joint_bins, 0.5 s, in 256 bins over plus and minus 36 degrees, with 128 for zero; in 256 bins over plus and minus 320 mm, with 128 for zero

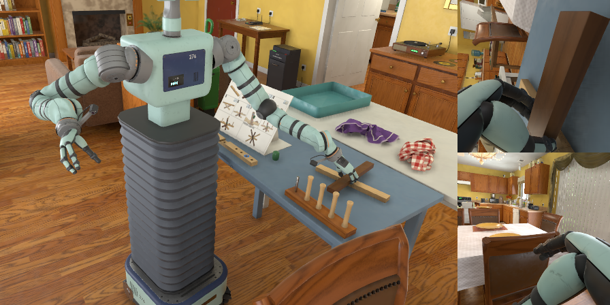R joints -47 37 41 144 47 -48 88, 272 -472 1111, 71 23 -66, 52 -81 28, 81, tips 13 -10 103, 18 89 104, 3 90 105. L joints 26 26 -6 63 10 -57 19, 561 449 844, 1 52 -85, -100 0 -2, 30, tips 13 -16 105, 20 -58 105, 5 -58 105. Torso joints 357. Base. Camera 1119 -801 1606, -62 63 -47, 69 72 5

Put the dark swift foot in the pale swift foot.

128 128 128 128 128 128 128 255 128 128 128 128 128 128 128 128 128 130 127 126 117 124 136 128 48 128 128 128 128 128 128 128 128 128 128 128 128 128
